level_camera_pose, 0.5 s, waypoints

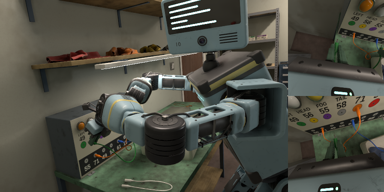R -156 357 967, -47 82 32, 56 0 83, 10. L -244 329 784, -51 79 34, 56 0 83, 11. Base. Camera 560, -2 20 98, 99 10 0
R461589492453582532556500583010 L439582446449579534556500583011 B500500500

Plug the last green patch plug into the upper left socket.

R448611496452582531556501583000 L439582446449579534556500583000
